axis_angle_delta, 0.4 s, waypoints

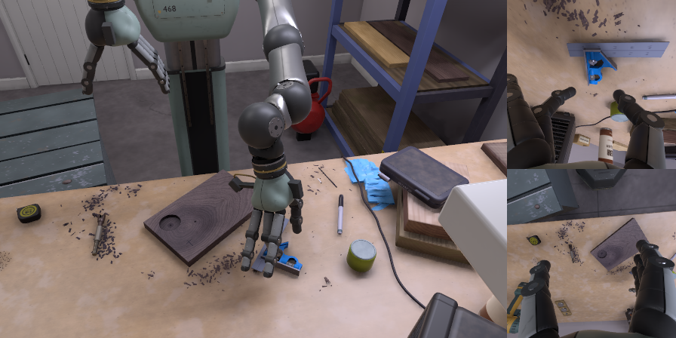R 541 -146 294, 0 0 -100, 0 100 0, 126, tips 0 -75 145, 23 74 147, 0 74 147, -23 74 147. L 803 124 75, 31 17 -94, -72 69 -11, 58, tips 0 43 145, 23 -103 129, 0 -32 147, -23 -101 131. Camera 1225 -21 632, -75 14 -65, 18 98 0

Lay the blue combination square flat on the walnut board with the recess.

right position: 0.0 0.0 0.0; rotation: 0.00 -0.96 0.28 0.1
left position: 0.1 -0.1 -1.7; rotation: -0.05 -0.40 -0.91 1.1; gripper: 4.1; thumb: 0.0 -1.1 -0.2; index: 0.0 0.3 0.2; middle: 0.0 1.2 -0.3; ring: 0.0 0.0 -0.1
